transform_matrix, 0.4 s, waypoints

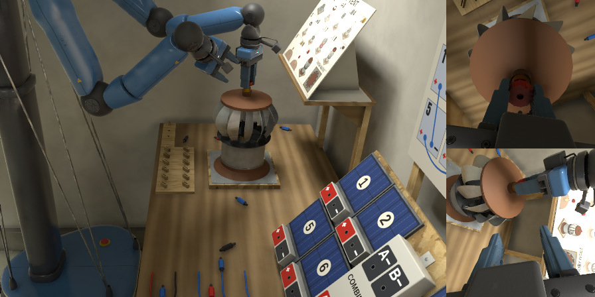R 565 -160 448, 52 62 -59, 48 36 80, 52. L 648 -2 348, 0 0 -100, 57 82 0, 31. Base. Camera 451 -1423 893, 8 87 -49, 100 -6 4
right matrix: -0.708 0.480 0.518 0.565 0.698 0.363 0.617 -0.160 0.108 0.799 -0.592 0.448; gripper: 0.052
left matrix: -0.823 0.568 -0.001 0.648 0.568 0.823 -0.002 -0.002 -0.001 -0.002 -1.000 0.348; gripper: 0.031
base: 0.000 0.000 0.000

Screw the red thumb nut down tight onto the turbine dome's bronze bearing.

right matrix: -0.708 0.480 0.519 0.565 0.698 0.363 0.617 -0.160 0.108 0.799 -0.592 0.448
left matrix: -0.751 0.660 -0.001 0.648 0.660 0.751 -0.002 -0.001 -0.001 -0.002 -1.000 0.348; gripper: 0.000
